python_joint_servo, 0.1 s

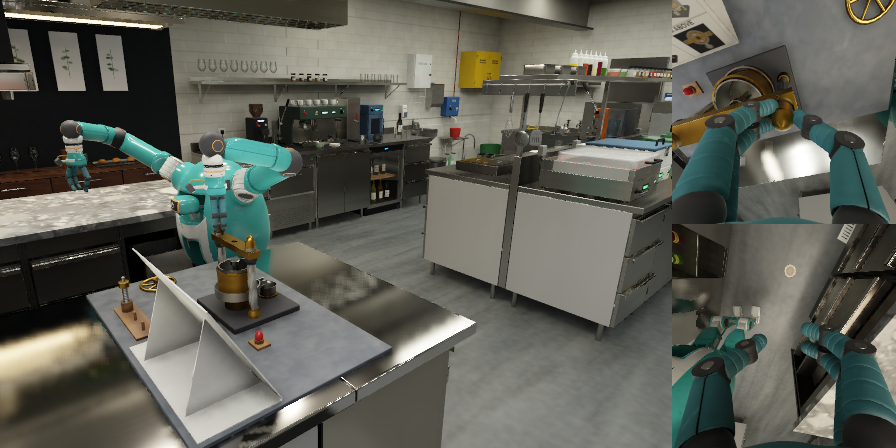R joints 132 97 -104 105 117 -101 113, 364 -382 257, -1 -1 -100, 16 -99 0, 37, tips 0 -28 145, 12 26 147, -12 27 147. L joints 127 98 -102 87 -69 104 -112, 388 487 264, 0 0 -100, -56 -83 0, 14, tips 0 16 145, 12 -14 146, -12 -16 146. Torso joints 487. Base. Camera 1219 1501 658, -78 -55 -30, -58 82 0
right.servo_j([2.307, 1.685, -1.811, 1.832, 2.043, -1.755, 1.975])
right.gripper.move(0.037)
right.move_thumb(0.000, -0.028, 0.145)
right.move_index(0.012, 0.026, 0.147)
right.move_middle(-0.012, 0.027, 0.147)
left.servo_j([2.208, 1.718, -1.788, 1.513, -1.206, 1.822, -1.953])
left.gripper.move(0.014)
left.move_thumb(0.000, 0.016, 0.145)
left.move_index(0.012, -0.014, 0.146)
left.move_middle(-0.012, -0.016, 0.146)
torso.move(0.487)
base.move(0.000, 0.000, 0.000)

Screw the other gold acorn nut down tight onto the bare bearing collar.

right.gripper.move(0.038)
left.servo_j([2.168, 1.723, -1.738, 1.514, -1.212, 1.831, -2.405])
left.gripper.move(0.001)
left.move_thumb(0.000, -0.008, 0.132)
left.move_index(0.012, 0.004, 0.138)
left.move_middle(-0.012, 0.005, 0.137)
